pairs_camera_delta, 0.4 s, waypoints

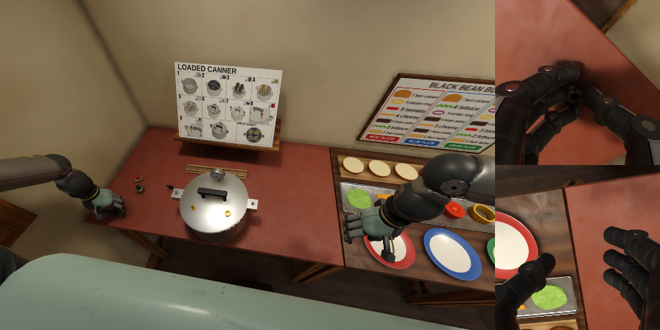R 340 209 570, 0 59 81, -98 -18 13, 45, tips 0 -30 145, 23 32 147, 0 32 147, -23 33 147. L -547 190 790, 2 59 80, -88 39 -27, 12, tips 0 13 144, 23 -8 146, 0 -16 146, -23 -4 146. Base. Camera 1590, 0 -60 -80

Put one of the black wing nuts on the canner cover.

R: position x=+0 y=+0 z=+0 grip=+1 thumb thumb_x=+0 thumb_y=+0 thumb_z=+0 index index_x=+0 index_y=+0 index_z=+0 middle middle_x=+0 middle_y=+0 middle_z=-1 ring ring_x=+0 ring_y=+1 ring_z=+0 | L: position x=+73 y=-46 z=-45 rotation rx=+0.1 ry=-4.1 rz=-5.7 grip=-12 thumb thumb_x=+0 thumb_y=-9 thumb_z=-4 index index_x=+0 index_y=+5 index_z=-2 middle middle_x=+0 middle_y=+9 middle_z=-3 ring ring_x=+0 ring_y=+5 ring_z=-2 | base forward=+0 left=+0 turn_left=+0.0
